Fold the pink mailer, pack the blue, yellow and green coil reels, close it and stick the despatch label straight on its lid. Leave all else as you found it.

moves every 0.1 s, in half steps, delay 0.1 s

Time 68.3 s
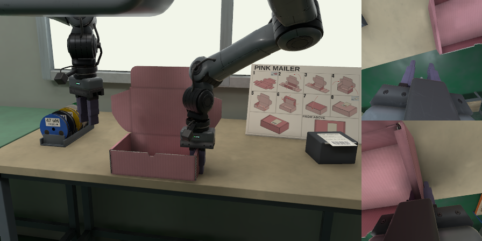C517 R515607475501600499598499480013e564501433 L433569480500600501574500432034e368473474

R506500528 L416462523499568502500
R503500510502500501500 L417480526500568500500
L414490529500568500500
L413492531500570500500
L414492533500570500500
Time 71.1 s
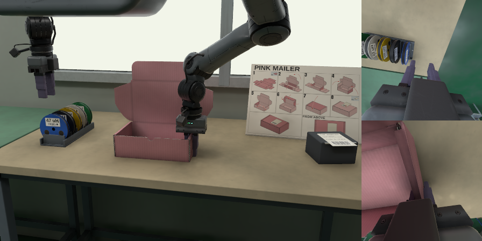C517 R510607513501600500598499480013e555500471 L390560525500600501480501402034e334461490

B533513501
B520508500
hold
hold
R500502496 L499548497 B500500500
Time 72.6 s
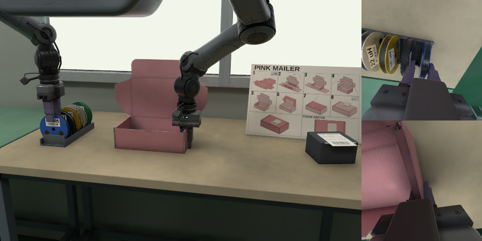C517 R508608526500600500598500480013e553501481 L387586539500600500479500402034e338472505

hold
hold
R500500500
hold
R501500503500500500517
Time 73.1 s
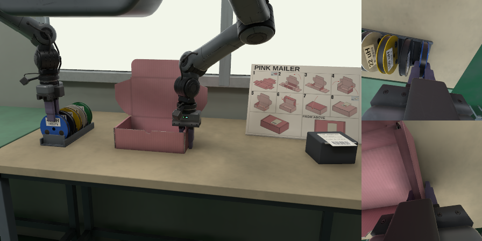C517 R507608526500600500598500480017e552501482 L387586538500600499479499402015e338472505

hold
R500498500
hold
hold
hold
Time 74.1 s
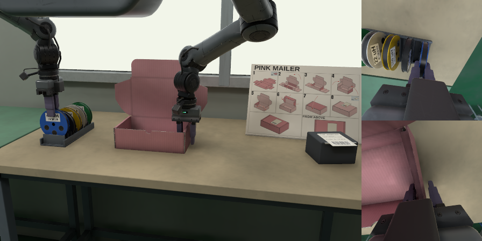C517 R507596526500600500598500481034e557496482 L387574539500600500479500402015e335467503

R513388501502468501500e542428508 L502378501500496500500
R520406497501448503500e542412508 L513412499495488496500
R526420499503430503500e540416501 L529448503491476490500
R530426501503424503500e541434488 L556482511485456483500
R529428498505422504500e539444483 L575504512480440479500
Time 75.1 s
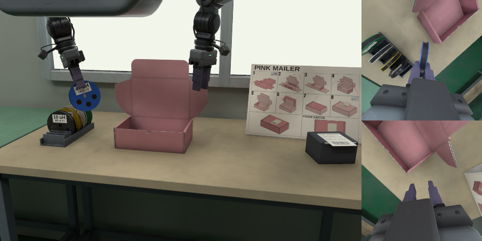C517 R519554527492600503556502583034e576465478 L415558544533594489551473418015e339466507

R518472563503456499500e474450528 L615516497478450481500
R516482598503464497500 L622516489478458485500
R514492608503468497500 L625516482479466488500
R509496572501480498500 L628518479478470489500
L628518479478470489500
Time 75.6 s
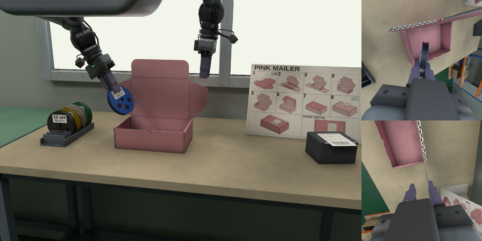C517 R524547549491600502520500598034e565455487 L451563542552584488574448456014e354479515

L629518477479470488500e569548520
L622522479481472488500e571546517
L605534485484478492500e571546510
L587550491490484494500
L567574494495492496500
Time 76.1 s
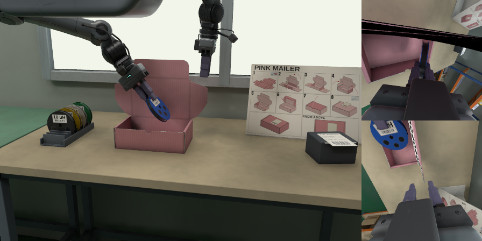C517 R524547549492600502520500598034e565456487 L479570538561578487576437482014e370489519

L551590496
L529582498
L513560501502500501510
L504532501502500501504
L506506500503500499522
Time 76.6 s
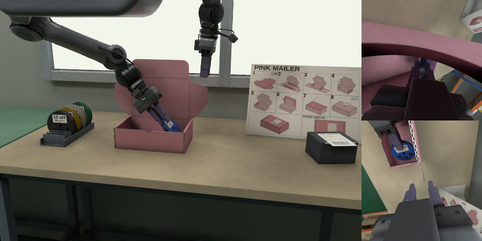C517 R524547549492600502520500598034e565456487 L490590537563577487575436485018e386502517

L507494498
L505496498500500500534
L497508501e503496503
L488520504500500500540
L479532505500500500540
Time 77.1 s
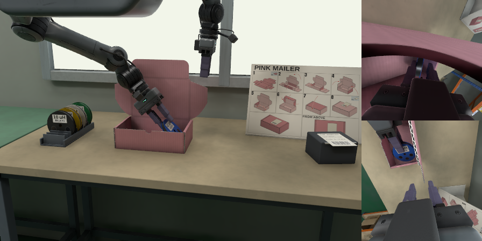C517 R524548549492600502520500598034e565456487 L490591537563577487575436485044e386502517

L474540505
L473540504
L472530506
L467514509
L465494508
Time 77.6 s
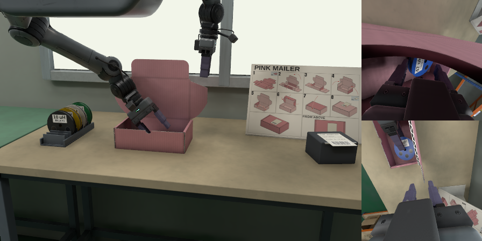C517 R524547549492600502520500598034e565456487 L482599539563577487575436485070e384505515

L470448506
L474406507e444448517
L473394509502502501500
L467404507503506503494
L451432505509516505500
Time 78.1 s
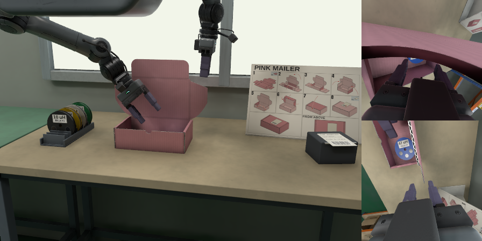C517 R524547549492600502520500598034e565456487 L473578540562578488576437482070e370493517

R500500500 L431460507516526508485
L405476513525538514500e457444505
L385482513530546516485e451438500
L378484517532550517500e449442493
L376488516531550519492e451448488
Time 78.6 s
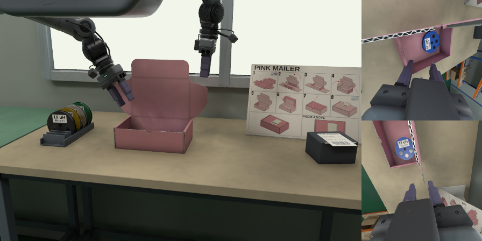C517 R524547549492600502520500598034e565456487 L447570543547587488569455443045e356478517

L377486519531550519500e453450484
L380488522531554520500
L387494531525560523500
L397500539521564523500
L402502548518566524500
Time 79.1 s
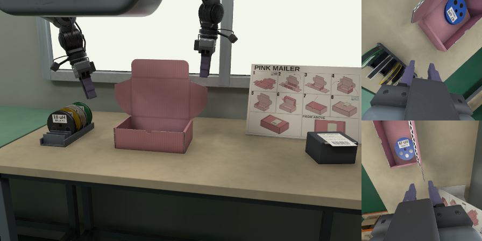C517 R524548549492600502520500598034e565456487 L418568549526596492538483409037e347468513

L402504548518566526500e514470514
L404504549517566528500e515470512
L411502547516562525500e507476503
L445500530511540515500
hold
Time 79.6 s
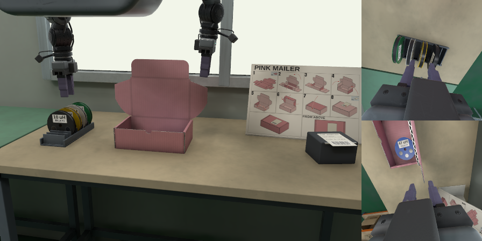C517 R524547549492600502520500598034e565455487 L393568561501600499481500402037e349461515

L500502500
hold
L500506500
L498540493
L496574488
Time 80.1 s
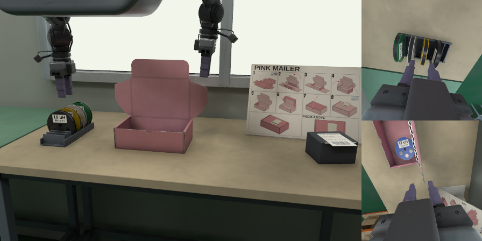C517 R524547549492600502520500598034e565455487 L392570561500600500479501402037e349461515

L496582488
L497564497
L499534502
L500510500
hold
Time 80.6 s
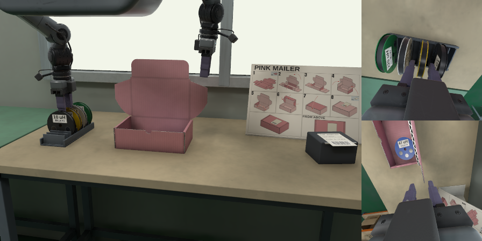C517 R524547549492600502520500598034e565455487 L391586560500600500479500402037e352470516

L500500500500500500472
hold
hold
hold
hold
hold
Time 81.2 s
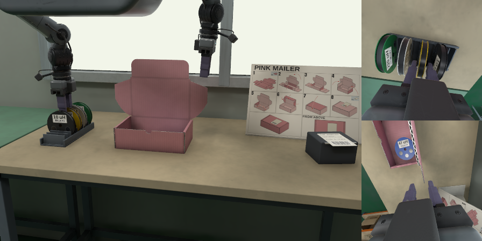C517 R524547549492600502520500598034e565455487 L391586560500600500479500402020e352470516

hold
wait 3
L500448500e486466497
L500396500e470442488
Re498500499 L497374501e468436483
L501382498498498499500e472442483
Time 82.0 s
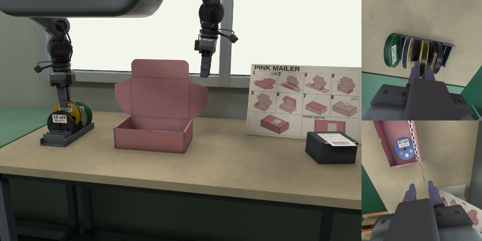C517 R524548549492600502520500598034e565456487 L391575560500600501479501402015e349464515

L510408495497490497500
L521442489493480495500
L543476478486462486500
L563500471480444479500
L571512467479436477500
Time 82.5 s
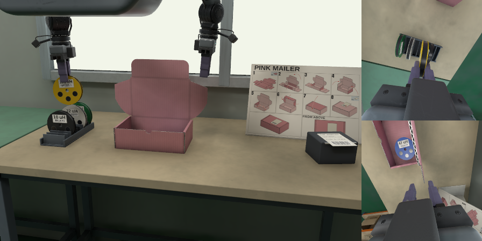C517 R524547549492600502520500598034e565456487 L398554556509599495501494400014e345457512

L572514468480434475500
L572512468480432475500
L574512469480432475500e484526487
L587512469477438476500e494530493
L599514472476444478500e510538506
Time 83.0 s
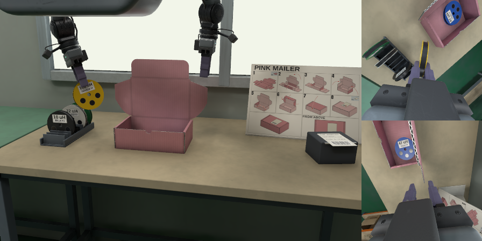C517 R524547549492600502520500598034e565456487 L418558548536593490556470423014e342465510

L610516476477454482500
L619516480479464488500
L623518481478470489500
L623518481479472488500e564542529
L621518481479470488500e562542522
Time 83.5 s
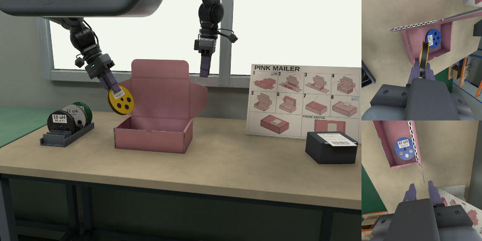C517 R524547549492600502520500598034e565456487 L447563542551585488573450454014e352475515

L619520482478470489500e566548517
L611528485482476491500e568552512
L597540488486482492500e568550507
L578562492493488495500e568548503
L560578495499494497500e565548497
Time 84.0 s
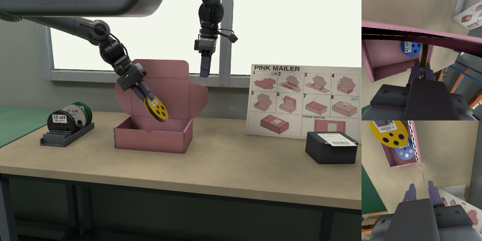C517 R524548549492600502520500598034e565456487 L480572538562577486575436484014e375490520

L535572499
L514554501502500501510
L504528501502500501504
L504506500500500500522
L507496498
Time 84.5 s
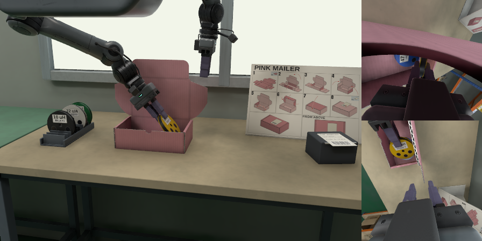C517 R524547549492600502520500598034e565456487 L487586537563577487575436485015e383497519

L507496498500500500533
L497506501
L486520503502500501540
L479534505502500501540
L475542503500500500540
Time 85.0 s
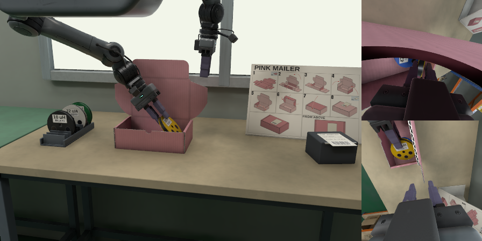C517 R524547549492600502520500598034e565456487 L487587538563577488575436485030e383498518

L474538507
L471528508
L467514507
L465494508e473486503
L467448509e458464509
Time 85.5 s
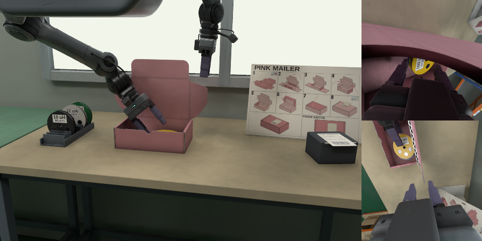C517 R524547549492600502520500598034e565456487 L478595539563577488575436485070e379500516

L471406508500502500500e446446513
L465402508502506501500e444444511
L457420507507510503490e450448506
L433448506516524508500e455446504
L408470510525538514480e458442503
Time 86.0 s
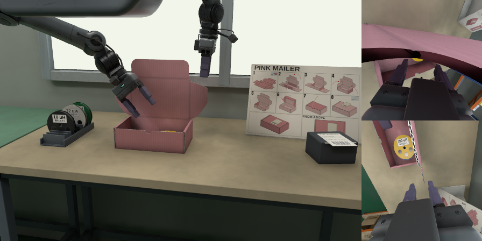C517 R524547549492600502520500598034e565456487 L468574541561579488575438477070e364485518

L390482513530546516500
L380484516531552519472
L376484516533554519500
L379484519533552519497e455446485
L394490530529550520500e472454489
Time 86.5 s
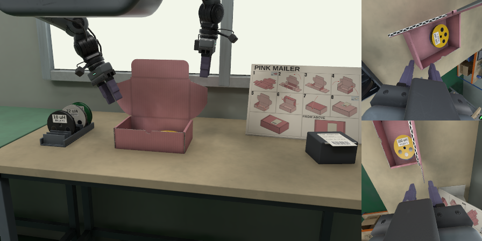C517 R524547549492600502520500598034e565456487 L436569545541591489562464430037e351470515

L414494546523548518500e494464500
L423500571518552520500e525470518
L426502591517558522500e549474534
L428502603517560524500e564474535
L425502604517560524500
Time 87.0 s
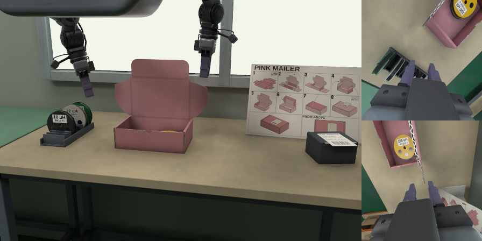C517 R524548549492600502520500598034e565456487 L414568559522597493527487405037e354463518

L427502605517560524500
L432502598515556523500e563506525
L459500561509536514500
L486502520504512506500
hold
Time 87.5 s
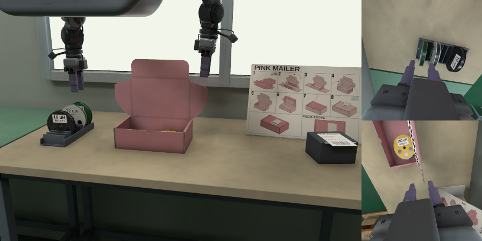C517 R524547549492600502520500598034e565456487 L396568584501600500479500402037e370461525

hold
hold
hold
L501540492
L499578485
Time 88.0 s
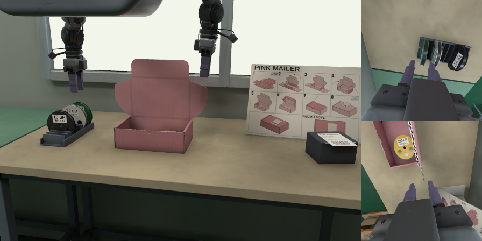C517 R524547549492600502520500598034e565456487 L396568584500600500479500402037e370461525

L499586487
L500566496
L499536502
hold
hold
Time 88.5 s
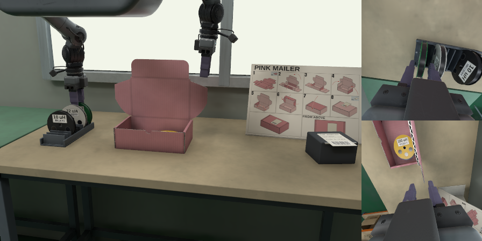C517 R524547549492600502520500598034e565456487 L396586582500600500479500402037e374473525

L500498500500500500472
hold
hold
hold
hold
hold
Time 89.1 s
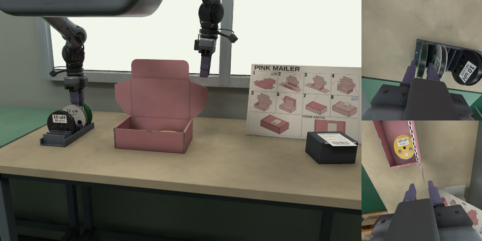C517 R524547549492600502520500598034e565456487 L396586582500600500479500402017e374473525

hold
hold
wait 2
L500450500
L500398500
L497376503e464418494
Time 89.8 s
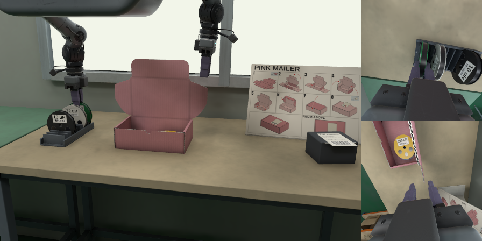C517 R524548548492600502520500598034e565456487 L397582582500600500479501402015e372470525

L501384498498498499500e471426493
L506408490496492499500e473446492
L515438478493484495500e476468491
L531474454488468487500e468492488
L545498434484450481500
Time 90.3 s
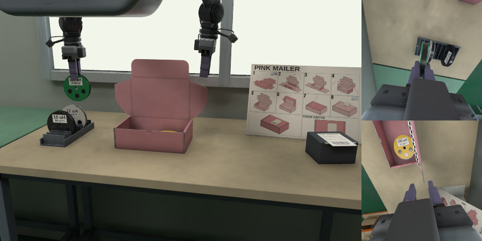C517 R524548549492600502520500598034e565456487 L398555580502600499485499401014e363454522

L554512422480438479500
L558514417479436477500
L558512417480434475500
L559510420480434475500
L561510427479440477500
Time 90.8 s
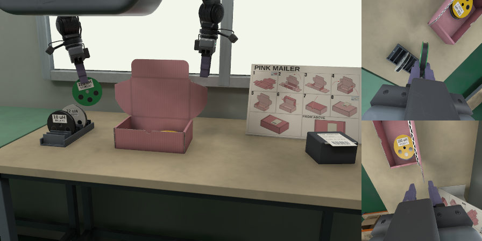C517 R524547549492600502520500598034e565455487 L412557559526596490538480410014e349461515

L566512435480446479500e469528475
L585514453479454483500
L607516468478462485500
L620518478477466487500
L621520481477468487500e556540528
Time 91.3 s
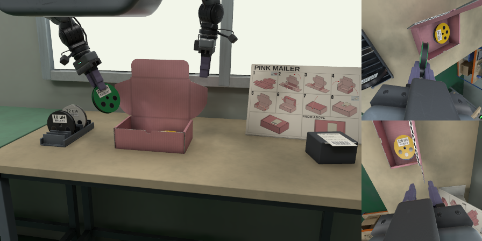C517 R524547549492600502520500598034e565456487 L437561544548587489571454446014e349473513

L619520482477470487500e559542525
L619520482477470487500e564546523
L616522483478472489500
L611530485482476491500
L594548489490484494500
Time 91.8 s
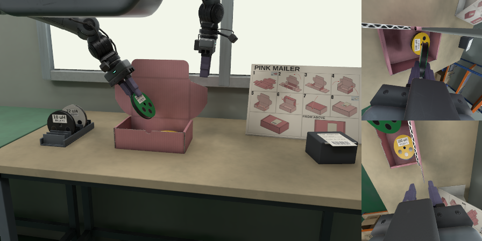C517 R524547549492600502520500598034e565456487 L467566540559579486576439475014e363483519

L575564495497492497500
L544562498
L519550501500500500510e531522497
L506528502500500500504e515508499
L506506500502500501522
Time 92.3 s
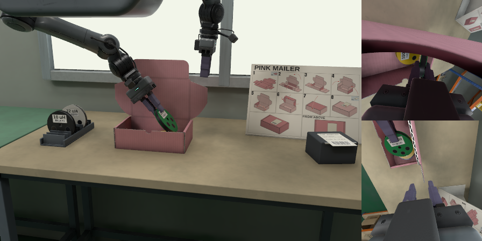C517 R524548549492600502520500598034e565456487 L484582538563577487575436485014e379494519

L507496498
L507496498500500500533
L498506499
L489520502501500498540
L479534505500500500532
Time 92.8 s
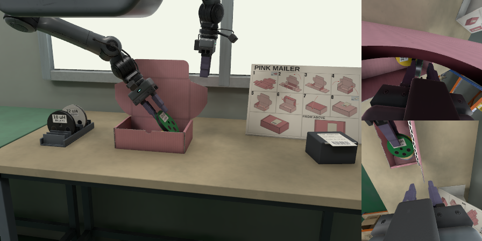C517 R524547549492600502520500598034e565456487 L485582538563577487575436484045e379495519

L474542505500500500500
L474536507
L469530507
L467514509
L465494508
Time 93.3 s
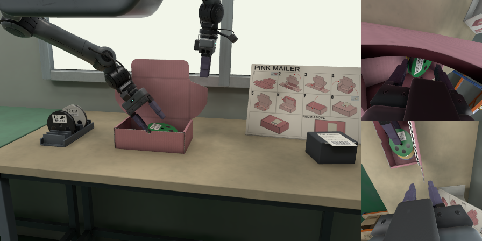C517 R524547549492600502520500598034e565456487 L478592539563577487575436484070e377498517

L467452507e459466506
L467414509502502501496e449444510
L460406508507514505500
L456422502512528509490
L454442502521542512500
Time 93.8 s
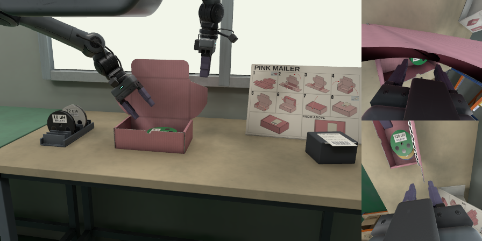C517 R524547549492600502520500598034e565456487 L467575541560579486575438477061e365485519

L448454501528556517493
L444460502529562520500
L443460504529562520494e509428516
L443460504530562518500e506428513
L442460505530562518493
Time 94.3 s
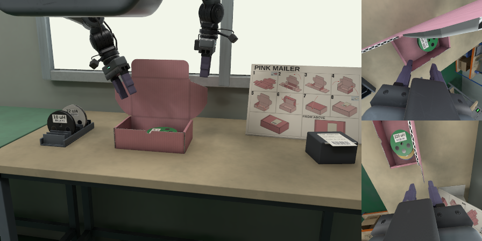C517 R524547549492600502520500598034e565456487 L453562542538591482558462428047e365467523

L441460507531562520500
L445458509531562520495
L451462511527558519500
L459466518524552516500
L481476542517542511500e518464505
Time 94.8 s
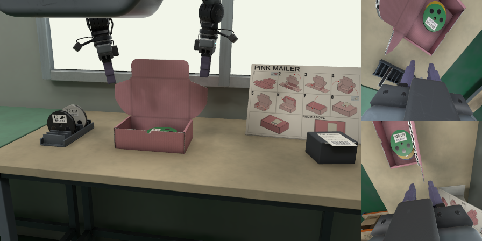C517 R524547549492600502520500598034e565456487 L439552544516598492516490402035e365455523

L505484571510534506500e542472512
L524490593507532505500
L527494596505530504500
L519496561502518501500
L507498520
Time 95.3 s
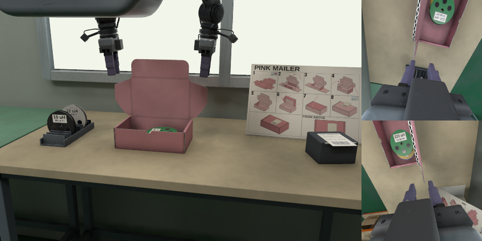C517 R524547549492600502520500598034e565456487 L440548563509600498482500402035e377449526

hold
hold
R499522502 L501522503
R496546505 L503546503
R493556502 L503556499
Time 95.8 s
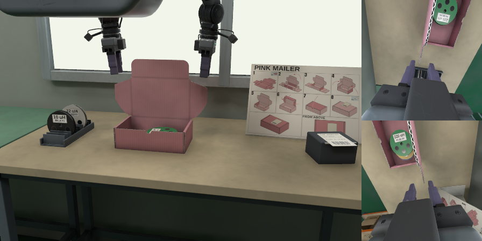C517 R524549549492600502520500598034e564457487 L441549566509600498480500402035e380450527

R495552502e487522512 L504552500500500500500
R497552503500500500500 L506552500
R496548500 L504550500
R496530499 L501530498
hold
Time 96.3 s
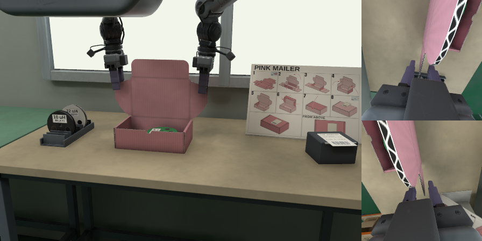C517 R522564549492600501520500598034e561464490 L442564566509600498480500402035e384459528

L502500501
R500500500500500500466 L500500500500500500465
R500500500
hold
hold
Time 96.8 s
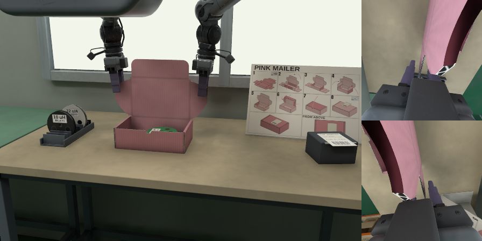C517 R522565549492600501520500598030e560465490 L442565566509600498480500402035e384460528

hold
hold
hold
hold
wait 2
R496500488500530500500 L501500487500468500500e489498500
